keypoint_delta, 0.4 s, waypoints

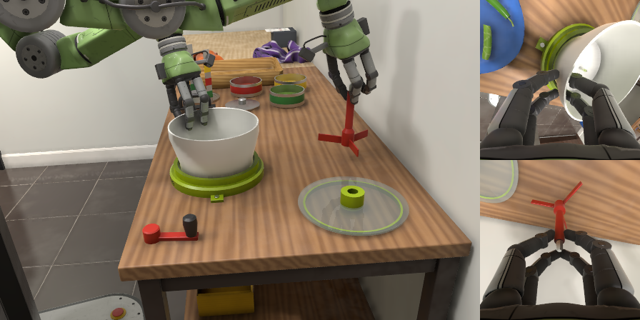R 226 261 820, 33 94 11, -31 0 95, 10, tips 18 -13 146, 18 13 146, -18 5 145, -18 -5 145. L -116 318 844, 21 92 -32, 51 -39 -77, 1, tips 18 9 146, 18 -8 147, -18 -8 147, -18 9 147. Base. Camera 410, -2 44 90, 100 5 0

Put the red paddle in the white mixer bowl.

R491469498497499510503499491t500513494i500480490m500483491r500517491 L501502499510492483487509518t500515500i500485499m500485499r500514499 B500500500
